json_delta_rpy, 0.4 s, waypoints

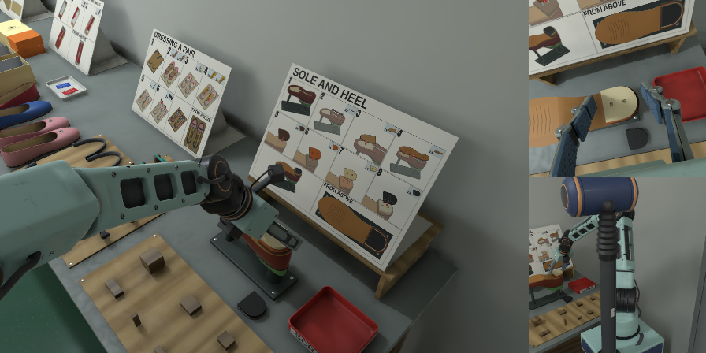R 637 52 182, 56 8 -83, 14 -99 0, 75. Base. Camera 301 -372 797, 44 61 -66, 81 -59 -1

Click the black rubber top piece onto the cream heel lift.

{"arm": {"position": {"x": -7.3, "y": -0.8, "z": 14.8}, "rotation": {"roll": 0.1, "pitch": -0.3, "yaw": 0.0}}, "base": {"forward": 0.2, "left": 0.0, "turn_left": 0.0}}
